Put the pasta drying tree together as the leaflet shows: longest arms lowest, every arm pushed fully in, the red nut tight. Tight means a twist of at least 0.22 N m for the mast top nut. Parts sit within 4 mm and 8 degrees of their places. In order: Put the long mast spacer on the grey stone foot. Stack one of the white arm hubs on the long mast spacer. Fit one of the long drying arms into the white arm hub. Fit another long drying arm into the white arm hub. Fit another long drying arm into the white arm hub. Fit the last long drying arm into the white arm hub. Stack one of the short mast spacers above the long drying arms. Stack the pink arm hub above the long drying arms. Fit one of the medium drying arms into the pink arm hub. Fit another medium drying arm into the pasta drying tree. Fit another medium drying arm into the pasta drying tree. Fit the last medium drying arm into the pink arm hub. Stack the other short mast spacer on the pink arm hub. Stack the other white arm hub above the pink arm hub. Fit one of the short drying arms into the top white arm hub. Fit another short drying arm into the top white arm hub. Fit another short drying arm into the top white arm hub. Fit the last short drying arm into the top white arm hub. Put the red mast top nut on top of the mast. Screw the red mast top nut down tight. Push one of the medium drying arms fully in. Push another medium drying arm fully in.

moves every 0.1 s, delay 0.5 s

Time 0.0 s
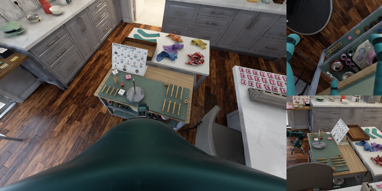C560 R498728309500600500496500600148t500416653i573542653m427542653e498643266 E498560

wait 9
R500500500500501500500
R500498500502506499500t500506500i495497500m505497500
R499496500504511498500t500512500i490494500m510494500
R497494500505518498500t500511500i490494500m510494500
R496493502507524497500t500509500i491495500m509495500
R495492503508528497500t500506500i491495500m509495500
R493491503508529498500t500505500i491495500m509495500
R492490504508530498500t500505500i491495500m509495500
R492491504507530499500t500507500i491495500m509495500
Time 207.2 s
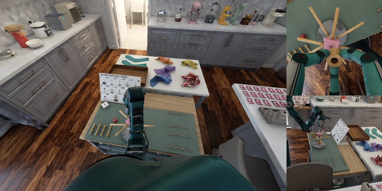C550 R480643339501600501549501413026t500480653i519511652m481511652e490638283 E465550

hold
hold
R500500500
R500502500
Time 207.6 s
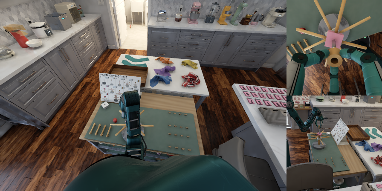C550 R477646336500600500552500414026t500480653i519511652m481511652e489640280 E465550

R500505500501500499500
R500506500502500499500
R500505500502500499500
R500505500
R500505500501500500500
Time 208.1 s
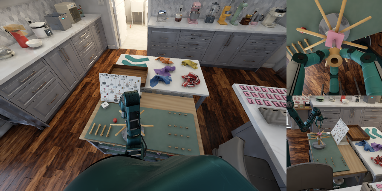C550 R477646336500600500552500414026t500480653i519511652m481511652e489640279 E465550

R500506500
R500506500
R500505500
R500505500
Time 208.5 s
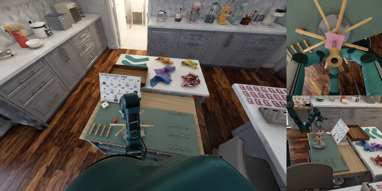C550 R477649336501600502552501414026t500480653i519511652m481511652e489641277 E465550

R500505500
R500506500
R500506500
R500506500
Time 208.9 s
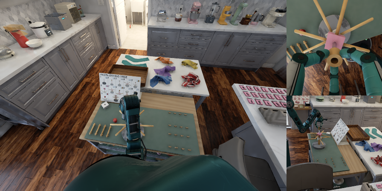C550 R477651336501600502552502414026t500480653i519511652m481511652e489642275 E465550

R500505500
R500505500
R500505500
R500505500
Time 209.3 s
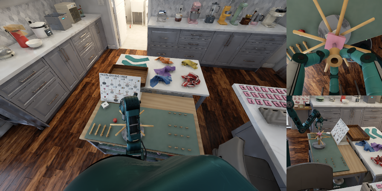C550 R477653336501600502552502414026t500480653i519511652m481511652e489643273 E465550

hold
hold
hold
R500510499501500500500
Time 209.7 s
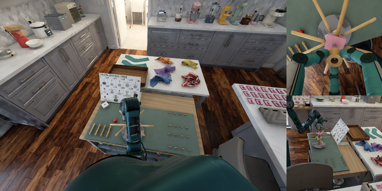C550 R477656336501600502552502414026t500480653i519511652m481511652e489643272 E465550

R500520499502500500500
R500523499
R500519500
R500514500
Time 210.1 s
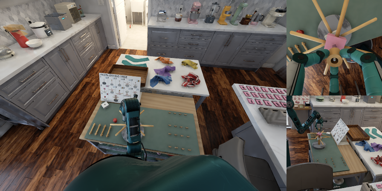C550 R477656336501600502552502414026t500480653i519511652m481511652e489643271 E465550

R500510500
R500505500
R500502499
R500501499t500508496i491495496m509495496
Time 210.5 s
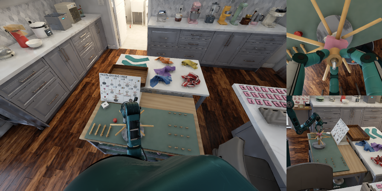C550 R477664336501600504552503414026t500480653i519511652m481511652e490645265 E465550

hold
Rt500506497i493496497m507496497
R500500499t500502499i498499499m502499499
R500498499t500499500i501500500m499500500
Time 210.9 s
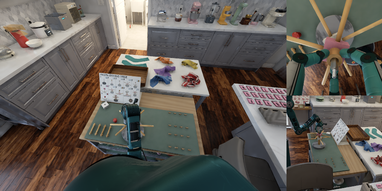C550 R477667336501600504552503414026t500480653i519511652m481511652e490646264 E465550

Rt500499500i501501500
R500496500t500499500i501501500m498501500
R500488500t500498500i502501500m498501500
R501477500t500493500i505503500m495503500
R503464501500500501500t500488500i509505500m491505500
R508455503499501502500t500485500i513508500m487508500
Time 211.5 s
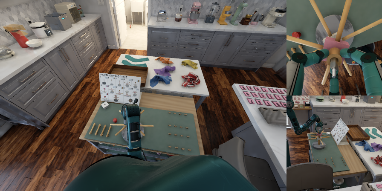C550 R477667336501600504552503414029t500478653i520512652m480511652e490646263 E465550

R527460509496504504500t500484500i516509500m484509500
R548471515493507505500t500486500i513508500m487508500
R562483518492509505500
R566491518492509504500t500496500
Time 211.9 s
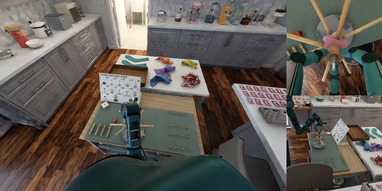C550 R477660336501600504552503414037t500473653i523513652m477513652e490644269 E465550

R566497517492508503500
R565498516493507503500
R565499516493506503500
R564499515493505503500
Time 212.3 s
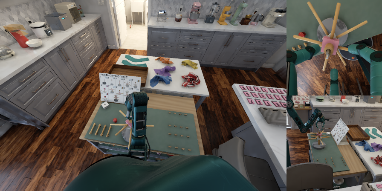C550 R490646340495600499546501411074t500454653i539523653m461523652e499637284 E465550

R563499514494505503500
R560500512496505502500
R550500509497504501500
R540499507498503501500
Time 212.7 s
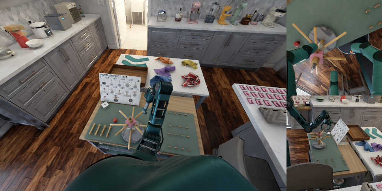C550 R517644347488599488536493407079t500452653i541524652m459524652e514628292 E465550

R529499506499503500500
R521500504
R511500502
hold
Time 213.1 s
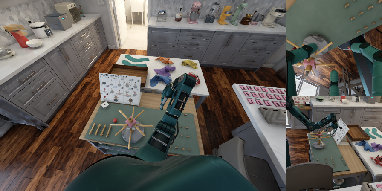C550 R542644352482597481530486405079t500452653i541524652m459524652e528616298 E465550

hold
hold
hold
B500500505
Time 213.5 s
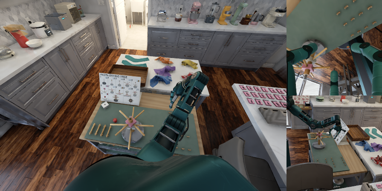C550 R553644354481596479527485405079t500452653i541524652m459524652e533611299 E465550

B500500515
B500500528
R498500501 B500500540
B500500550
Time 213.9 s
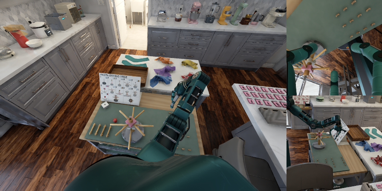C550 R554644354481596480527485405079t500452653i541524652m459524652e534610299 E465550

B500500559
B500500567
R499500500 B500500573
B500500578
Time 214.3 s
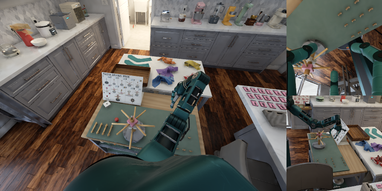C550 R554644354481596480527485405079t500452653i541524652m459524652e532610300 E465550

B500500581
B500500583
B500500583
B500500581
